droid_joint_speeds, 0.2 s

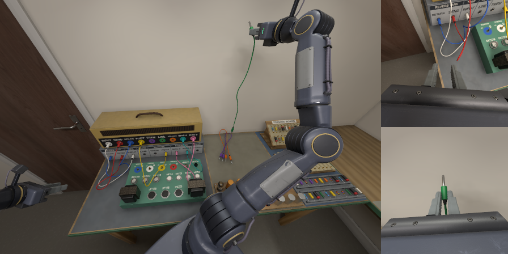R joints 109 33 135 46 -59 58 -13, 365 -673 712, 92 -37 -10, -37 -93 0, 12. L joints 54 64 85 86 -66 64 -26, 588 220 204, 35 -48 -80, -80 -59 0, 28. Torso joints 558. Base. Head -40 41. Camera 37 -55 760, 58 -48 -66, -64 -77 0

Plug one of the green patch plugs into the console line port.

[0.00, 0.00, 0.00, 0.00, 0.00, 0.00, 0.00, 1.00, 0.00, 0.00, 0.00, 0.00, 0.00, 0.00, 0.00, 0.75, 0.000, 0.000, 0.000, 0.00, 0.00, 0.00]
